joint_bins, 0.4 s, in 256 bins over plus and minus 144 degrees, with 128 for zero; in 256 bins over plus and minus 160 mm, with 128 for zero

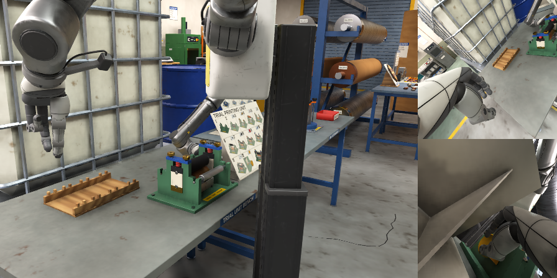R joints -7 58 -45 90 136 -100 -145, 84 -298 62, -39 79 -47, -42 30 85, 11, tips 15 31 134, 16 69 135, 7 47 81, -11 43 72. L joints 6 121 -30 127 145 -28 -62, 404 446 348, 0 0 -100, -57 82 0, 32, tips 15 -27 134, 25 -74 136, 7 -75 135, -11 -44 71. Torso joints 875. Base. Camera 110 1078 539, 1 -97 -26, -100 -1 2

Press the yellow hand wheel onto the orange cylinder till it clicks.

128 127 128 129 128 129 129 26 128 128 128 128 128 128 128 128 128 128 128 128 128 128 128 128 128 128 128 79 128 128 128 128 128 128 128 128 128 128 128 128 128 128 128 128
